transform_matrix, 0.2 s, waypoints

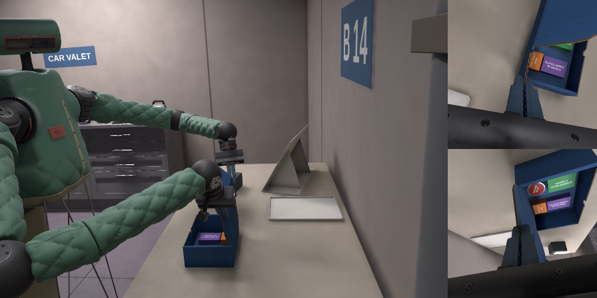R 748 -153 1007, 10 57 -81, -99 7 -7, 2. L 736 154 1006, 14 -56 -81, -99 -14 -8, 2. Base. Camera 938 -1210 1497, -16 95 -25, 99 15 -7
right matrix: -0.016 -0.995 0.102 0.748 -0.816 0.072 0.574 -0.153 -0.578 -0.074 -0.813 1.007; gripper: 0.002
left matrix: 0.073 -0.987 0.142 0.736 -0.815 -0.141 -0.562 0.154 0.575 -0.075 -0.815 1.006; gripper: 0.002
base: 0.000 0.000 0.000

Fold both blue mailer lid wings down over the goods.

right matrix: -0.206 -0.947 0.248 0.737 -0.779 0.312 0.543 -0.151 -0.592 -0.082 -0.802 1.006; gripper: 0.000
left matrix: 0.264 -0.923 0.279 0.725 -0.758 -0.378 -0.532 0.151 0.597 -0.071 -0.799 1.006; gripper: 0.000
